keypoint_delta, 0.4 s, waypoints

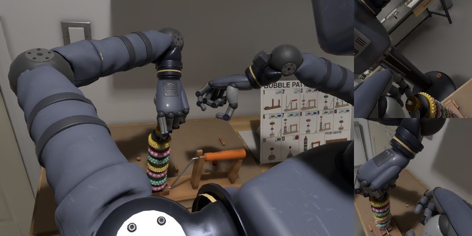R 129 384 561, -30 89 -34, -76 0 65, 18, tips 17 23 107, 17 70 108, 6 43 74, -10 41 65, -21 39 60. L 9 420 517, 0 100 -1, -18 1 98, 11, tips 17 -28 107, 17 -64 108, 6 -45 63, -10 -43 56, -22 -42 51. Base. Camera 670, 7 58 81, 99 -11 0

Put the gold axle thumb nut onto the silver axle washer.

R499500501504499496497499502m500500500r500500500l500500500 L499500500500500509503500492t499506500i499494500m500500503r500501501l500501502 B500500500
